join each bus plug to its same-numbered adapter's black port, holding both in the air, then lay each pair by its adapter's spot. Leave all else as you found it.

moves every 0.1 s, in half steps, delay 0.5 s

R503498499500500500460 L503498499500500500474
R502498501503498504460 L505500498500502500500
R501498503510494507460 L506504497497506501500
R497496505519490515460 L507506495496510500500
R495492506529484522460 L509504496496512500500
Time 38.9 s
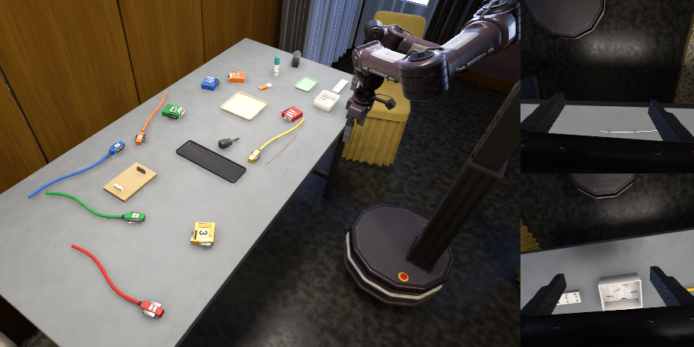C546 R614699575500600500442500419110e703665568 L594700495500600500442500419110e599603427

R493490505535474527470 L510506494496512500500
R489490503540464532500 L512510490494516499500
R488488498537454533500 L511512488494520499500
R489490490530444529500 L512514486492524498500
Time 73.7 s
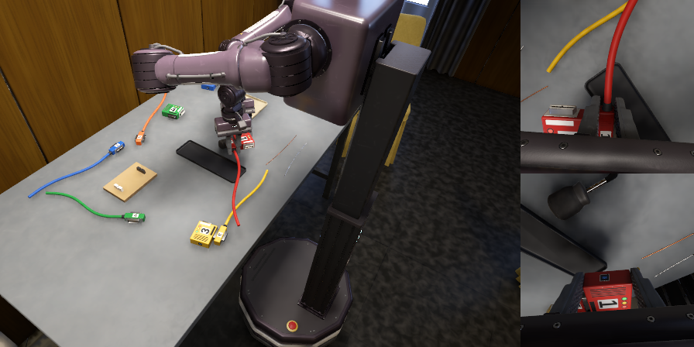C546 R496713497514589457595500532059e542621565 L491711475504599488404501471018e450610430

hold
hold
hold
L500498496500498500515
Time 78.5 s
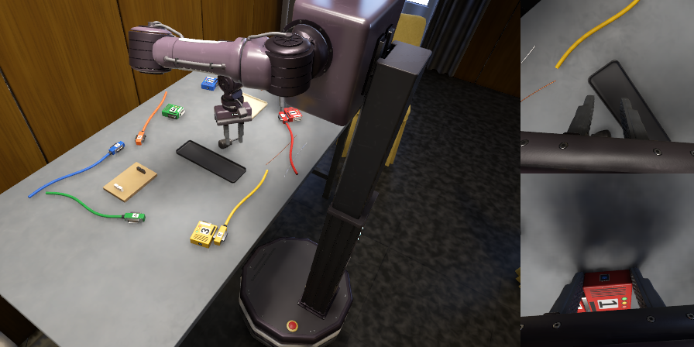C546 R546734569511594468595500531063e587612578 L491700476504599487404500471033e448600433

hold
hold
hold
R499496497
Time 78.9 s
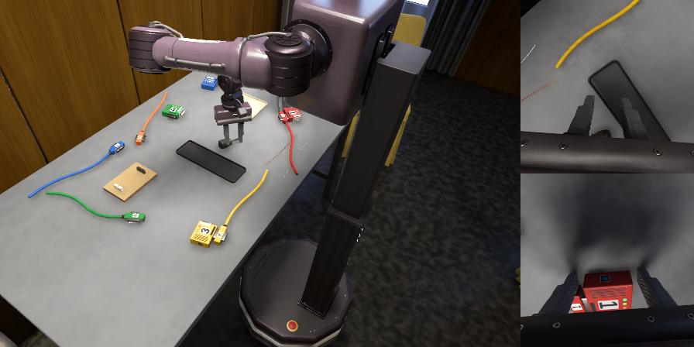C546 R546734569511594468595500531076e587612578 L491700476504599487404500471033e448600433

hold
hold
hold
R500490500 L492496494501506498513
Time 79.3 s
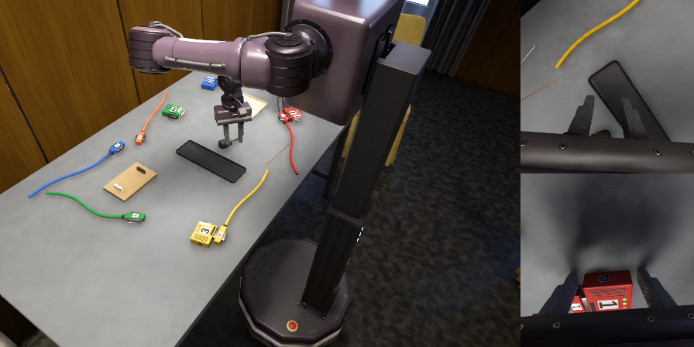C546 R546734569510594468595500531076e587612578 L491700476504599487404500471033e448600432

R499480502 L483492489502514496500
R498466504 L471488483502524496500
R495452504500498500508 L462484478503532495500
R484440505500496500500 L450480474505538494500
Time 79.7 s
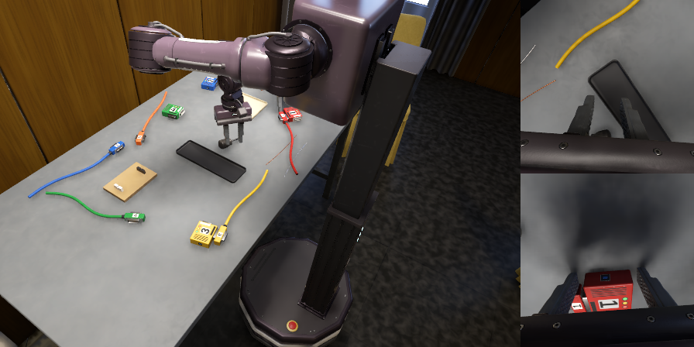C546 R546734569510594468595500531076e587612578 L491700476504599487404500471033e448600432

R470434505501494503500 L443480470506544492500
R448434504504490505500e484476505 L436476467505550491500e493462444
R428438503506486505500 L431472464505556491500e496456444
R410442503507480508500 L426472464507558490500
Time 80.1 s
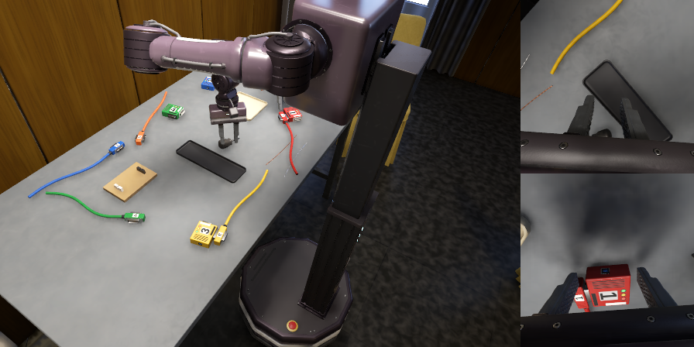C546 R546728570510594468595500531076e588610579 L486699474505599488401503484038e447597429

R400448502509478509500 L426474464507558490500
R395448502509478509500 L428472465508558493500
R394448504509476509500 L429472463508558493500
R396448505509476509500 L429472463508558493500
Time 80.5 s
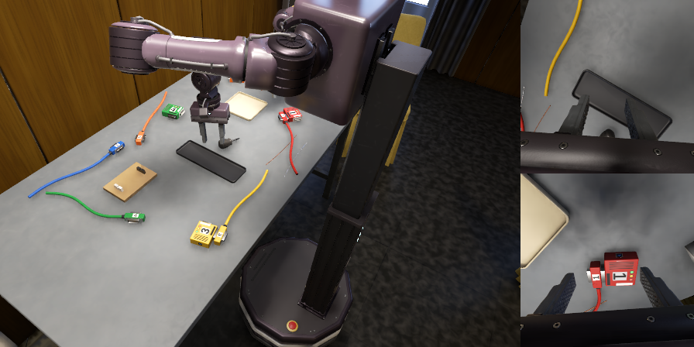C546 R537714572510595471593502537084e589604579 L473694468507599489402509519046e445591416

R395448502510478507500e407468488 L429472463508558493500e509476473
R397450503510478507500e402462480 L428472465509558491500e509476478
R396448505510476507500e402462472 L428472465509558491500e508478484
R397448503510476507500e404462464 L428472465510558494500
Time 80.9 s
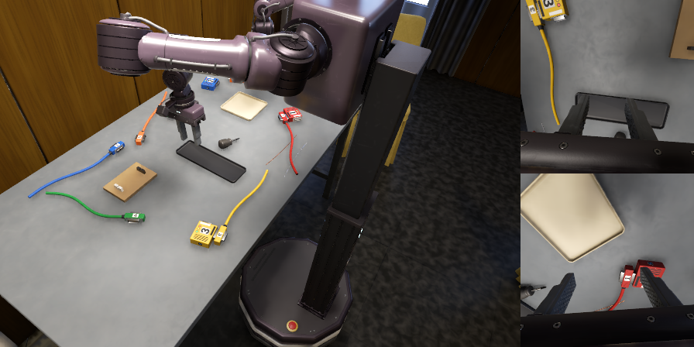C546 R515703573507597478585505552084e577602580 L456688461510599492421513560046e446583403

R396448505510478507500e402468454 L430472466512558495500e504496488
R396448505511478506500 L436472467510554494500e501502494
R399450504511476506500 L444478469509550496500
R410454503509478505500 L451480477508542497500
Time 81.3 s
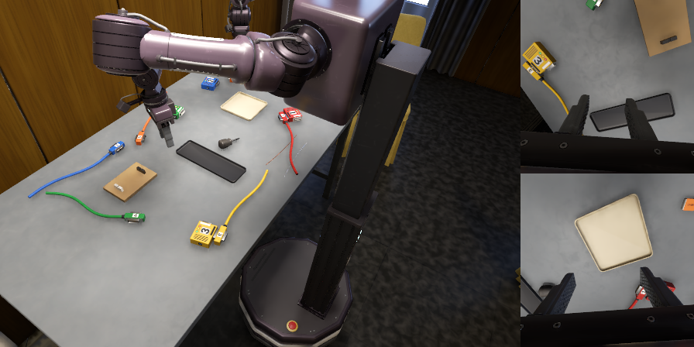C546 R491692574505599486574506567084e559596578 L440682453513599494455512588046e448578394

R426462504509482505500 L460482481506534497500
R449472503507488504500 L472484485504526497500
R470480500504492502500 L482488491503518499500
R490490502 L494492495502510501500
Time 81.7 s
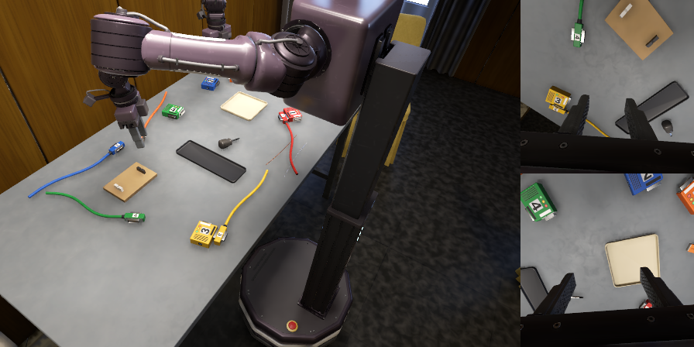C546 R467681575503600494561503580084e538589569 L425676446516599496495505600046e449576390

L501496498
hold
hold
hold
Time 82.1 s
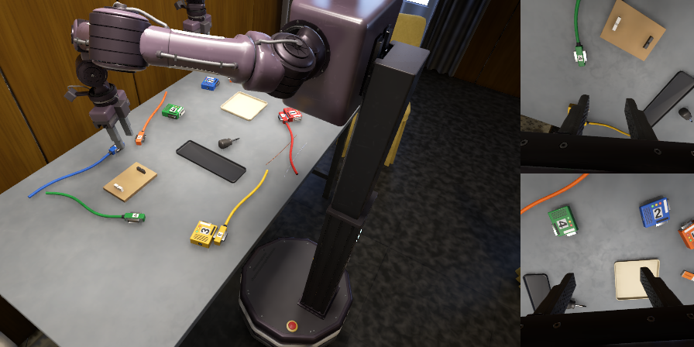C546 R452673576501600499550500586084e523587555 L416673441517598496519500598046e450574392

hold
R509500496
R513500496 L505498503
hold
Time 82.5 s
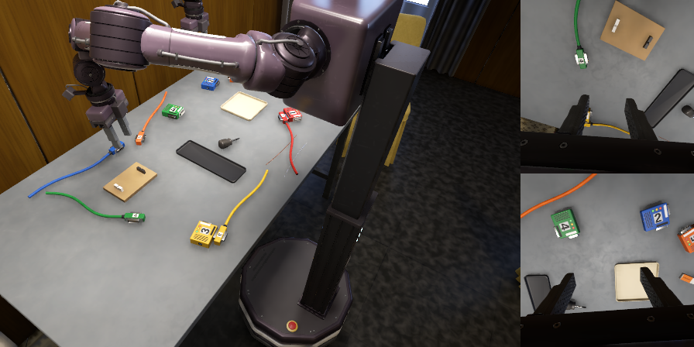C546 R450673576500600500550500587084e520587551 L415673441517599496522500598046e450574392

hold
R509498500 L504498500
hold
hold
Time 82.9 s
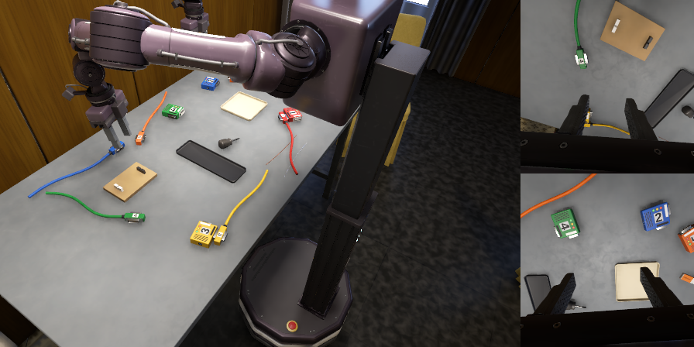C546 R450673576501600500549500587084e520587552 L415673441517599496522500598046e450574392

B503499506
B511498521
B520496539
R501504498500500500500 B526495551
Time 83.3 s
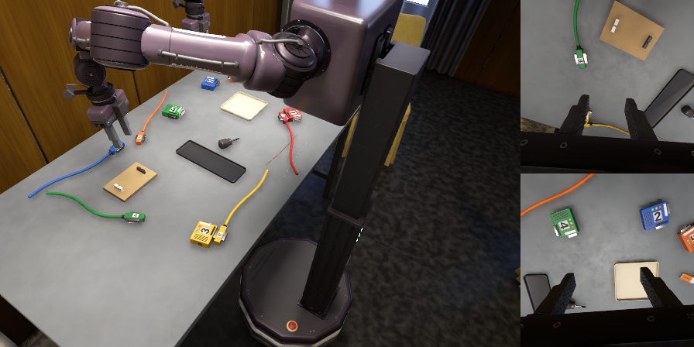C546 R451673576500600500550500587084e521587553 L416673441517599496522500598046e450574392

B527494553
B523495545
B515497530
hold
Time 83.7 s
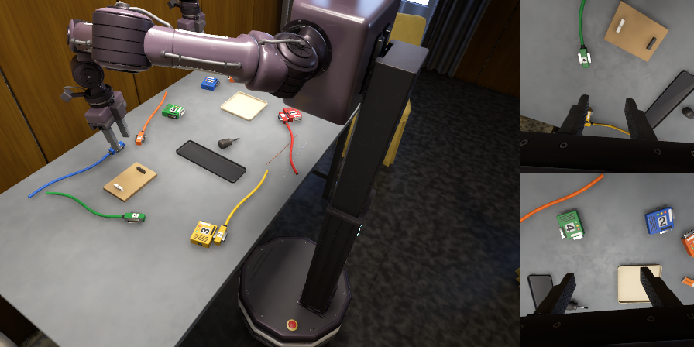C546 R445672573500600500546500589084e517587553 L415672437516599497518500598046e450574390

hold
hold
hold
hold
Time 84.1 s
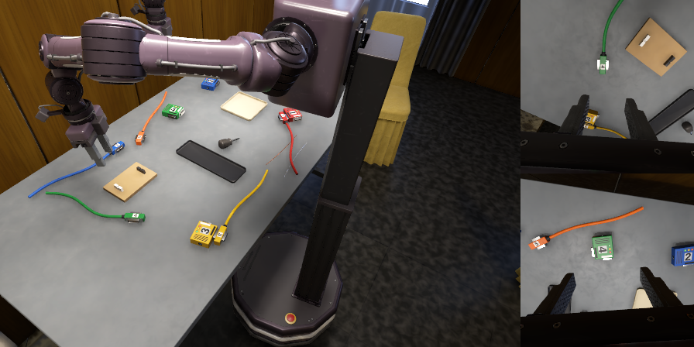C546 R417674562501600500532500595084e494587553 L407674423518598499503500600046e451574381

hold
hold
hold
hold
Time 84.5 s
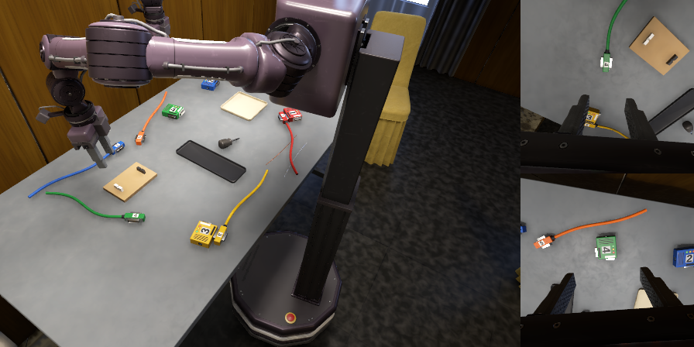C546 R419672561500600500532500595084e491586554 L410672421517599500502500600046e452573379

hold
L504498502
R504508500e490516484 L501508503e494510512
R503520499e492528485 L502520501e494522511
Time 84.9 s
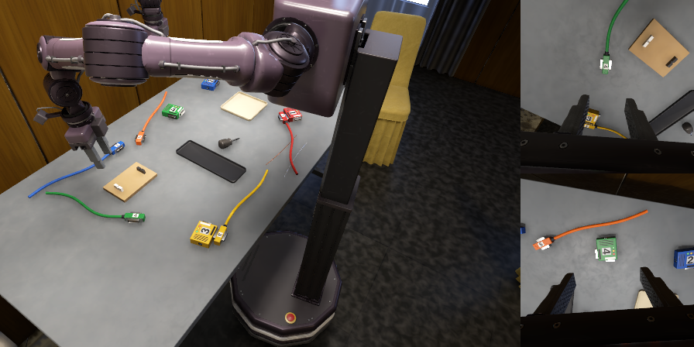C546 R417673561500600500532500595084e491587552 L408673422518598500502500600046e452574380

R504530500e493538487 L503528499e495532509
R507538499e494546490 L504536502e495540509
R509546500e494552490 L504546502e493548510
R509548500e493554487 L504548500e492548511
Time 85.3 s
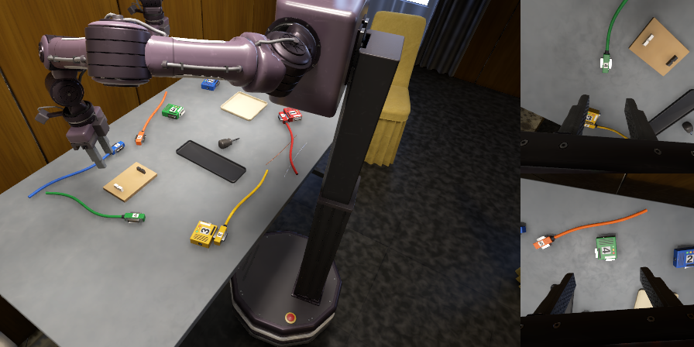C546 R418673561500600500532500595084e491587553 L409673422517599500502500600046e452574380

R506544501e493550487 L504542500e494542511
R507544499e493550487 L504542500e494544511
R507542499e493550487 L504540502e494546511
R507540499e495550488 L504540500e495546509
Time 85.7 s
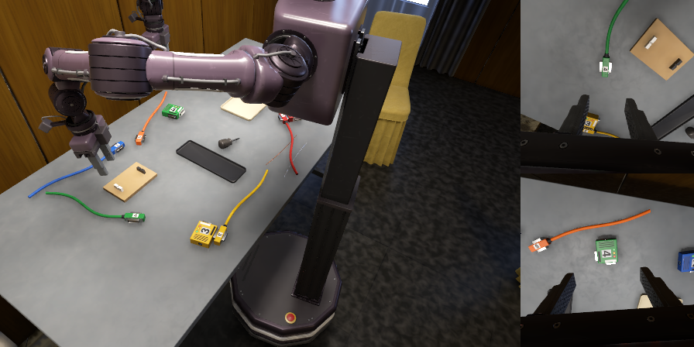C546 R417681561500600500532500595084e491593552 L409681422517599500502500600046e452580380

R506544501e495552488 L504542500e495546509
R506544501e494552490 L504542500e494546511
R507544499e495552488 L502544501e494548511
R507540499e494550490 L502540501e494546511
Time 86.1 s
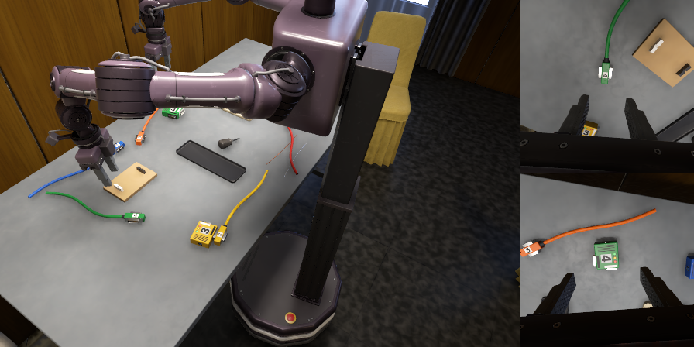C546 R418691561500600500532500595084e491603552 L409691422517599500503500600046e452590380

R506542501e494550490 L504540502e495546509
R506544501e494552490 L504542502e495548509
R507544499e494554490 L504544500e495548509
R507544499e494552490 L504544500e495546509
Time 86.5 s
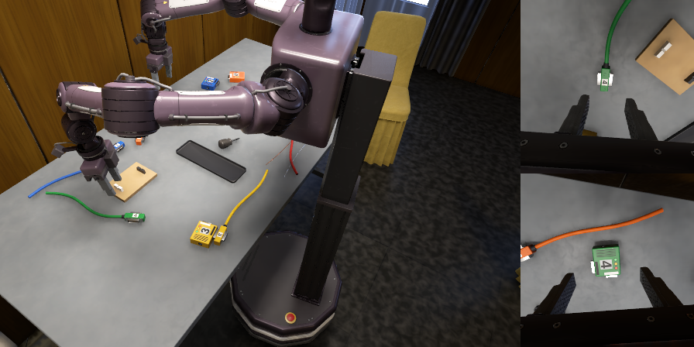C546 R417701561500600500532500595084e490613552 L409701422517599500502500600046e452599380

R506538501e494548490 L504538502e495544509
R506528501e494542490 L502528501e496540507
R507516499e494530490 L502514501e496526507
R507506499
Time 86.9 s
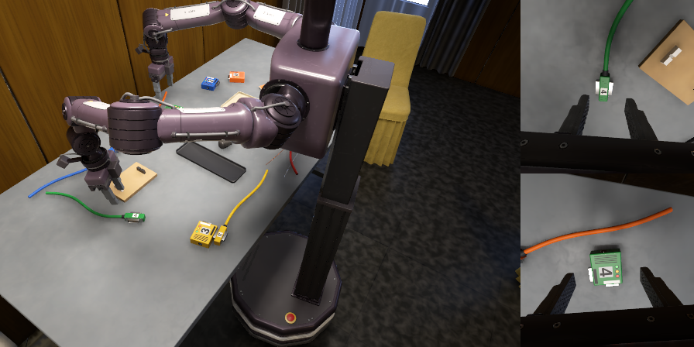C546 R417711561500600500532500595084e491623552 L409711422517599500502500600046e452610380

L504500500
L504500500
hold
hold
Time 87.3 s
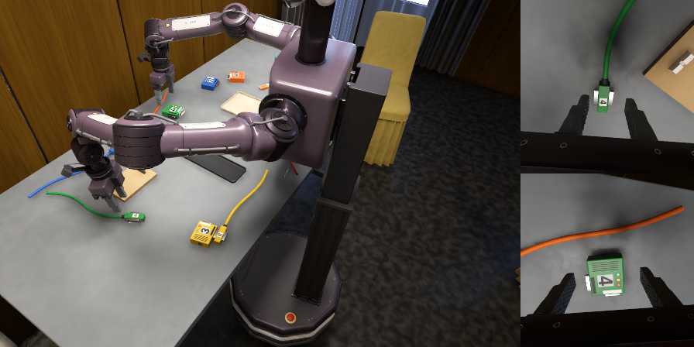C546 R418719561500600500532500595084e491632552 L409719422517598500502500600046e452619380

R504508500 L503508499
R503516499 L502516496
R501528498 L502528496
R498538499501500503500 L502538496
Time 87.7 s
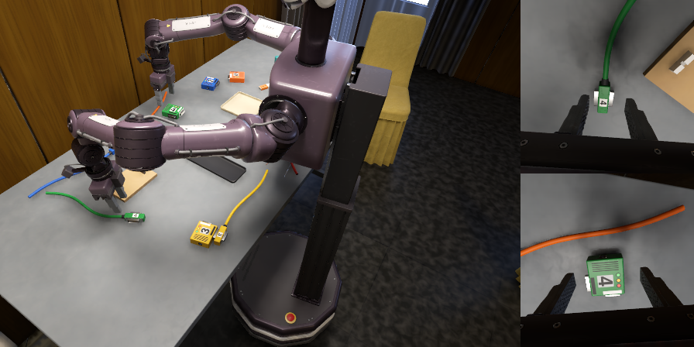C546 R418719561500600500532500595084e491633552 L409719422517599500502500600046e452620380

R499544497 L502544496501500498500e486536513
R503544499 L501544498e487540511
R504538500 L503538499500498500500e490532511
R505526498 L503526499e492522511
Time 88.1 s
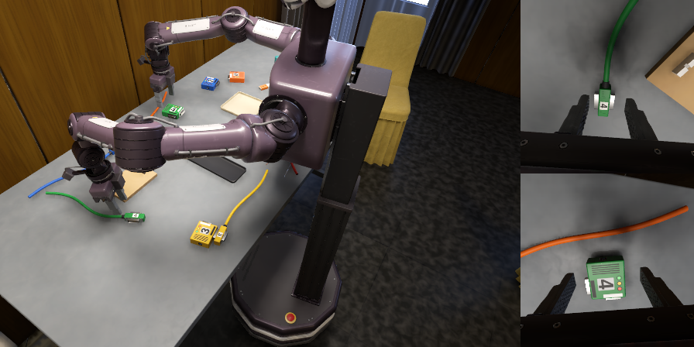C546 R417721561500600500532500595084e490634551 L409721421517599500502500600046e452621380

R507516499 L504514502e494518508
R508508502 L504506502e494516511
Le496508507
L503500499
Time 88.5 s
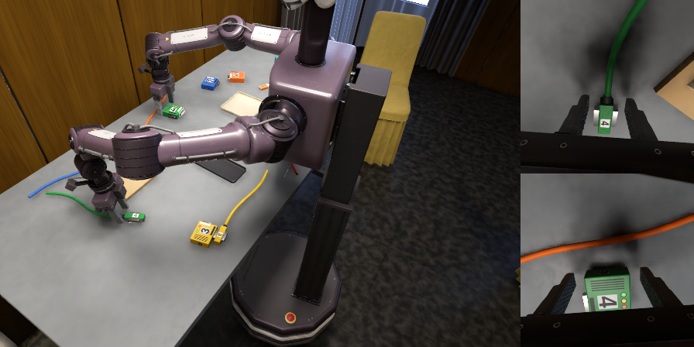C546 R416731561500600500532500595084e488641548 L408731421518598500502500600046e450627381

hold
R508500497500500500460 L503500499500500500460
R508500497500500500460 L503500499500500500460
R507498499500500500460 L503500499500500500460
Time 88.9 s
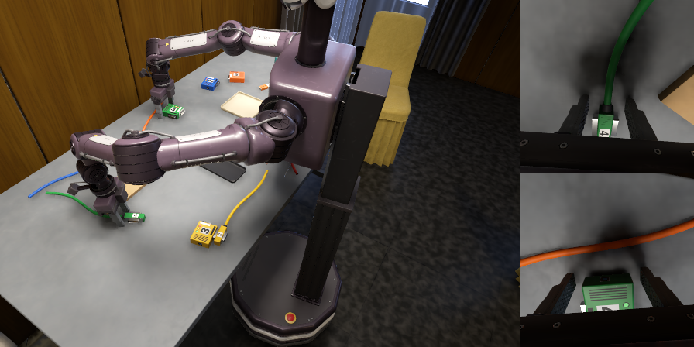C546 R416735560499600500532500595084e488644546 L408735421518598500502500600046e449631381

hold
L503500504500500500469
R509500500500500500460
R509500500500500500460
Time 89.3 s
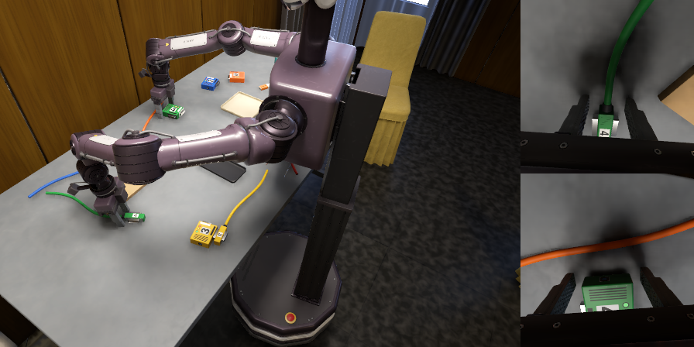C546 R416735560499600500532500595084e488644546 L408735421518598500502500600046e449631381

R509500500500500500490
R509500500500500500490
R507500499500500500490
hold
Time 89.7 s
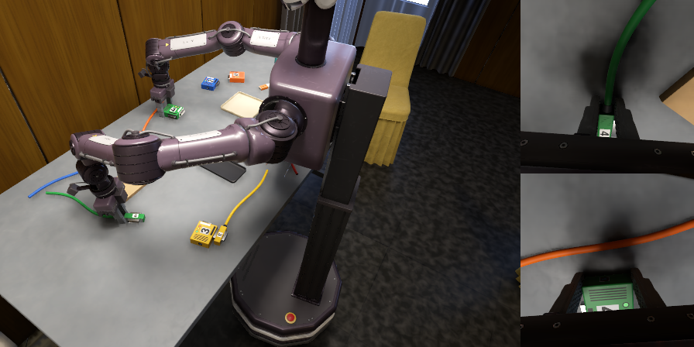C546 R415734560499600500532500595060e487644545 L408735420518598500502500600018e449631381

hold
hold
hold
R509492500 L504492502499500502500
